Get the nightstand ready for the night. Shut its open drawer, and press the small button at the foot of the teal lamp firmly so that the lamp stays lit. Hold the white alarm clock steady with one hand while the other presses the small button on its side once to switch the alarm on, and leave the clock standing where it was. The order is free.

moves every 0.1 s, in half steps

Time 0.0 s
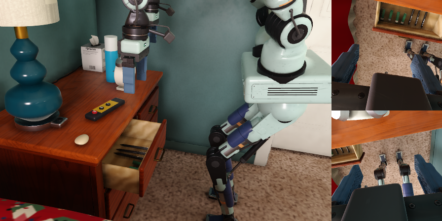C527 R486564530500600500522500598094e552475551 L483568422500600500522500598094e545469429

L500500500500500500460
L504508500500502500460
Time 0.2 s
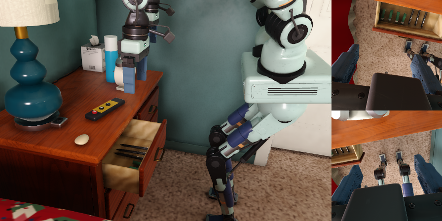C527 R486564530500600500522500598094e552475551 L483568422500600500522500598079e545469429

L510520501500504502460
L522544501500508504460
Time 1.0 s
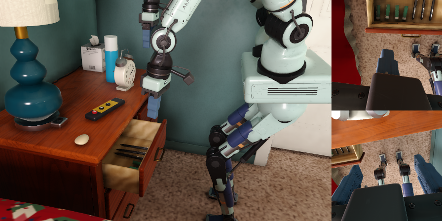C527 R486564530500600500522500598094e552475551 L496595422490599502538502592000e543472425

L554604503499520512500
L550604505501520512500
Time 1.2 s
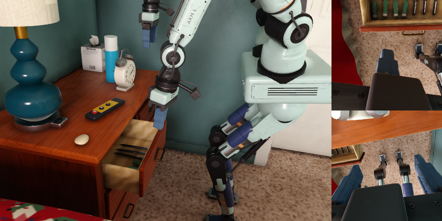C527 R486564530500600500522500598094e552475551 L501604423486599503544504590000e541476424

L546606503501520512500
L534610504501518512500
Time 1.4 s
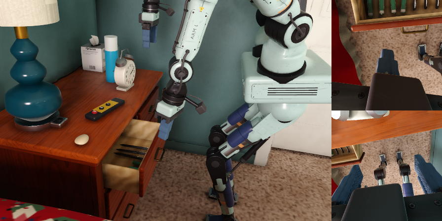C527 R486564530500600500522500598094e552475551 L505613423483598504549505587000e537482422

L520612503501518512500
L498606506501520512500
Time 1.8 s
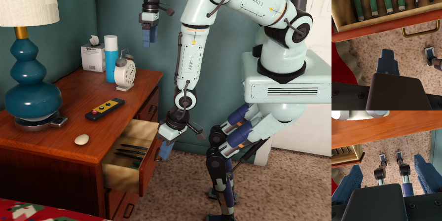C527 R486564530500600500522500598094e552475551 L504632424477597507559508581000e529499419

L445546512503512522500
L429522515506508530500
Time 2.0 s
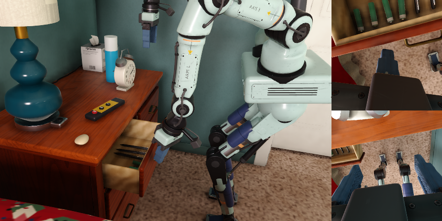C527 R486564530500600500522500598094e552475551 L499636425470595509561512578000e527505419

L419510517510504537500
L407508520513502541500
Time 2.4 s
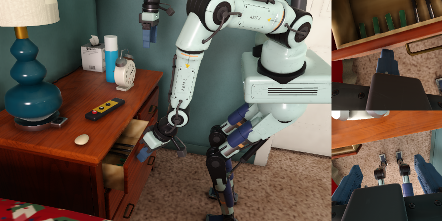C527 R486564530500600500522500598094e552475551 L484637429449584516558520579000e527513414

L409506520512500537500
L423506517508500529500
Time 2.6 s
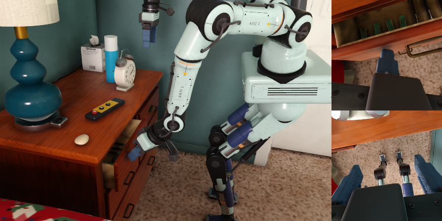C527 R486564530500600500522500598094e552475551 L476638431440577520556524580000e527518413

L439504514505500518500
L459502509
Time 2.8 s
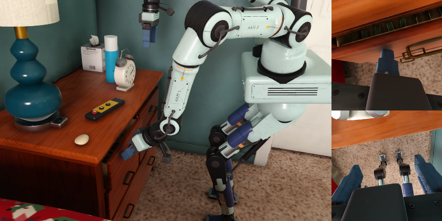C527 R486564530500600500522500598094e552475551 L471638432436574520555526580000e527522413

L474502506
L486500503
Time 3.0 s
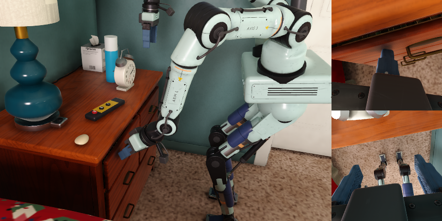C527 R486564530500600500522500598094e552475551 L469638432435573521554526580000e527523414

hold
hold
L498500500
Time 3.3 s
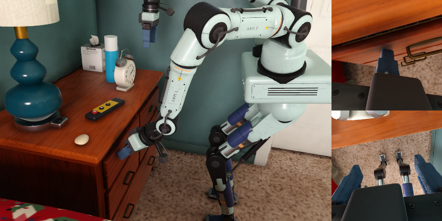C527 R486564530500600500522500598094e552475551 L469638432435573521554526580000e527523414

L508494499498504502500
L522482495492508503500
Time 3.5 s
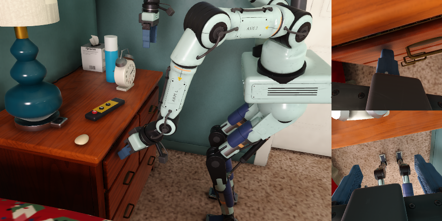C527 R486564530500600500522500598094e552475551 L469637432435573521555526579000e527523414

L543460489484514507500
L553440487477520509500
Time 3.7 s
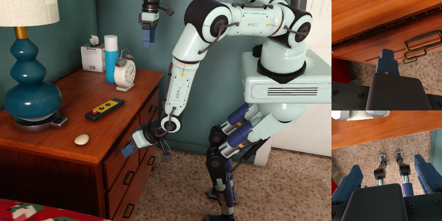C527 R486564530500600500522500598094e552475551 L473634431434573520558532575000e527519414

L543416487473524512500
L526398494471528512500
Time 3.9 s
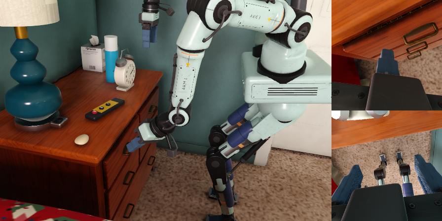C527 R486564530500600500522500598094e552475551 L476628430434572519561538570000e528512415

L510386497469528512500
L500382500469528512500
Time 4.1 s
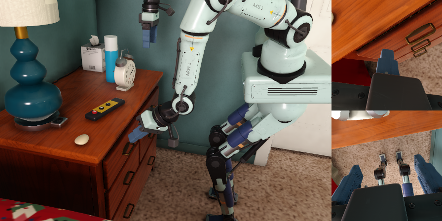C527 R486564530500600500522500598094e552475551 L478616430432571518566548558000e529502417

L484394501469528512500
L466410504471528512500
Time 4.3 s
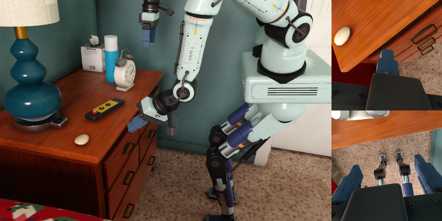C527 R486564530500600500522500598094e552475551 L476606430431570517568556547000e532493419

L435440508471528512500
L407462512469528512500
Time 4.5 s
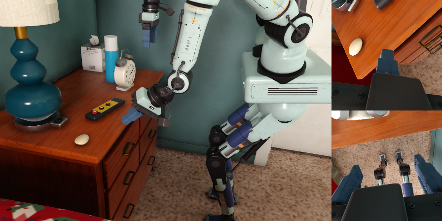C527 R486564530500600500522500598094e552475551 L470601431430569517570562536000e533488422

L387482515469528512500
L381488516469528512500
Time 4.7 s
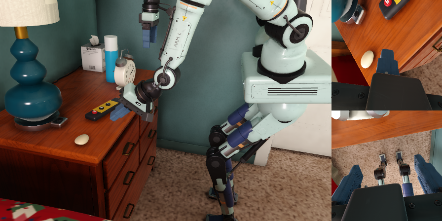C527 R486564530500600500522500598094e552475551 L460599432429568517570568523000e531489425

L379490516469528512500
L379490516469528512500
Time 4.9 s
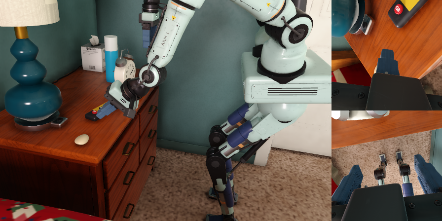C527 R486564530500600500522500598094e552475551 L449599434428567517569572510000e528492428

L383492516471526512500
L389492515473524512500
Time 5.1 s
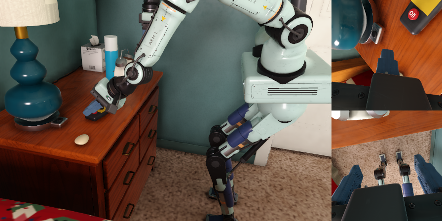C527 R486564530500600500522500598094e552475551 L439598435427566517567575498000e525496430

L413494510477520511500
L437496506484514507500
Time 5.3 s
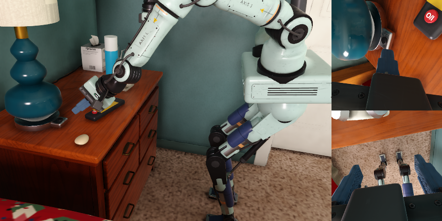C527 R486564530500600500522500598094e552475551 L431597436426565517564576489000e523501431

L468498502
L486498501498502502500
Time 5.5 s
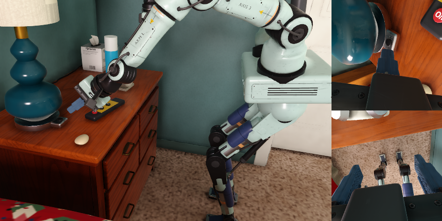C527 R486564530500600500522500598094e552475551 L428597436426565517563576486000e522503431

hold
hold
hold
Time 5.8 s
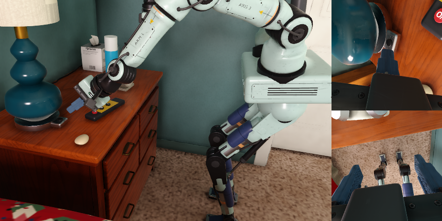C527 R486564530500600500522500598094e552475551 L428597436425564517563577486000e522503431

L494506502
L484510503
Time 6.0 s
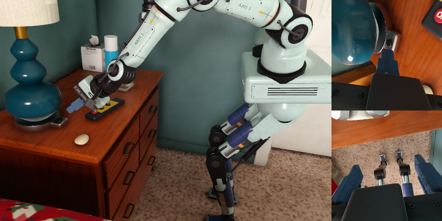C527 R486564530500600500522500598094e552475551 L428597437425564517563577486000e522503431

L469520508
L457528511
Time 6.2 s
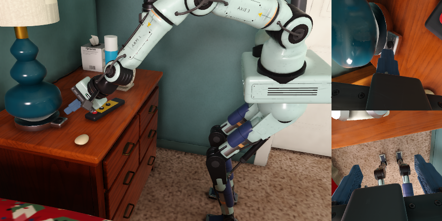C527 R486564530500600500522500598094e552475551 L426598437425564517563577486000e521506431

L455534513
L459534509
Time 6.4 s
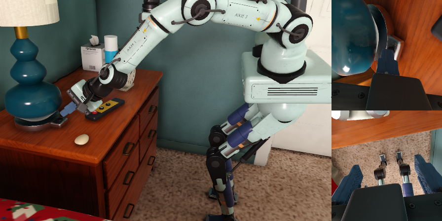C527 R486564530500600500522500598094e552475551 L422602438425564517563576486000e520512431

L470528504
L480524503
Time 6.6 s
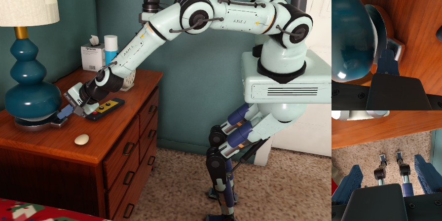C527 R486564530500600500522500598094e552475551 L418605439425564517563576486000e519517431

L488518499
L494512502
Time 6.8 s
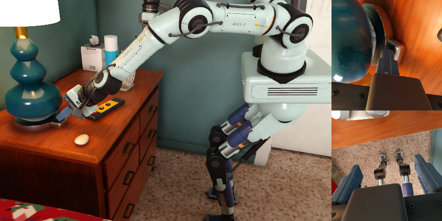C527 R486564530500600500522500598094e552475551 L418606439425564517563577486000e519520431

hold
L500504500500500500510
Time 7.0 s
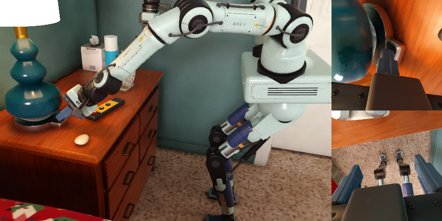C527 R486564530500600500522500598094e552475551 L417606439425564517563577486000e519520431

L500502500500500500505
hold
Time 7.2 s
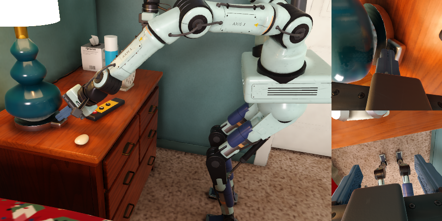C527 R486564530500600500522500598094e552475551 L417606439425564517563577486000e519520431

hold
hold
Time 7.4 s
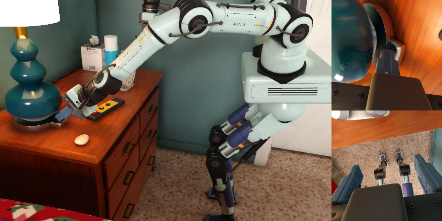C527 R486564530500600500522500598094e552475551 L417606439425564517563577486000e519520431

R498504502498500504460 L504496500504498498500
R498508504495502508460 L510486501512496499500
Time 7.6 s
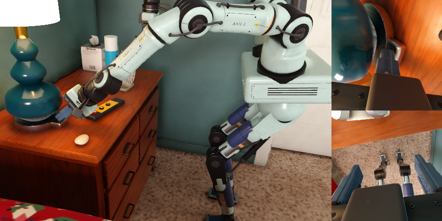C527 R486564530499600499522501598094e552475551 L418606439425564517563577487000e519520431

R497516508491502517460 L526470498522494499500
R499524512486504523500 L544454495532492500500
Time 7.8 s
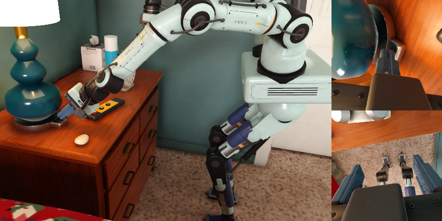C527 R486566531494600497523505597073e553474552 L420603439425563520563577494000e520518429

R499528516482504529460 L564444498538488500500
R497530516482506531460 L577440511542488499500
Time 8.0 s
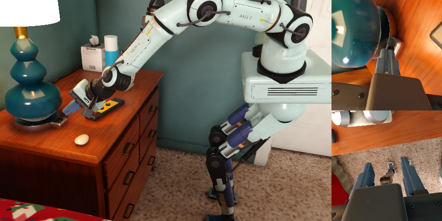C527 R486568532485598491523512596034e556472555 L426598438424560525563577506000e522511425

R497530516482506531460 L578442539544486499500
R497530516482508531481 L572446563544486499500
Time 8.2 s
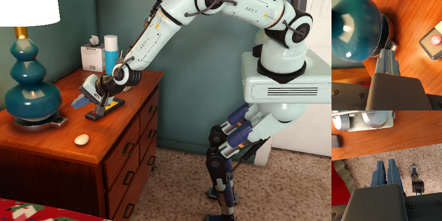C527 R486571534475596487524519595000e558471559 L433593441423557529563575519000e526504422

R497528518482508533500 L567450584544486499500
R497528518482508533500 L564452592542486499500
